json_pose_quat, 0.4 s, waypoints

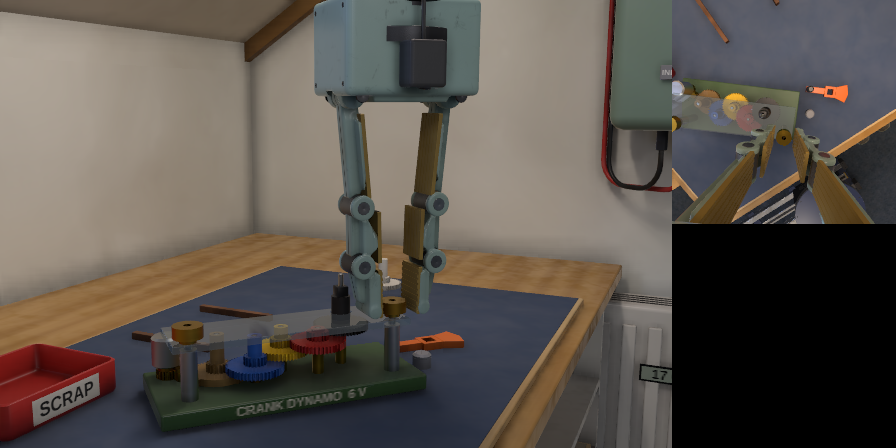R 809 -164 102, 0 0 -100, -67 -74 0, 31. Camera 570 426 259, 44 -88 -16, -89 -45 0
{"arm": {"position": [0.809, -0.164, 0.102], "rotation": [0.000, -0.932, 0.362, 0.000], "gripper": 0.031}}

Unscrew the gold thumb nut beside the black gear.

{"arm": {"position": [0.810, -0.164, 0.102], "rotation": [0.000, -0.765, 0.644, 0.000]}}
